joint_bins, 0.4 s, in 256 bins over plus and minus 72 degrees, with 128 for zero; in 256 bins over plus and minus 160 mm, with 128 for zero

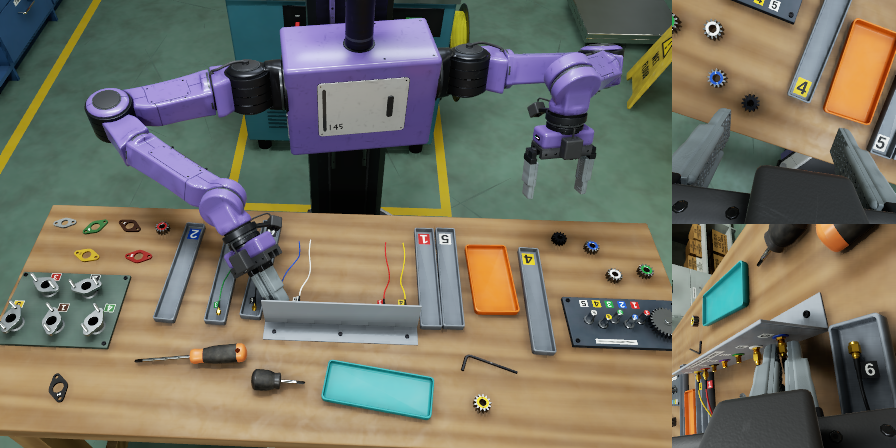R joints 102 82 74 130 -108 -40 98, 534 -218 40, 71 40 -57, -12 -73 -67, 8. L joints 104 86 108 128 -42 -122 85, 419 331 154, 37 0 -93, 0 -100 0, 94. Torso joints 565. Base. Camera 1093 -172 950, -62 7 -78, 12 99 0

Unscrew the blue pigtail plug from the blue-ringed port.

142 77 118 115 158 34 147 0 128 128 128 128 128 128 128 255 128 128 128 128
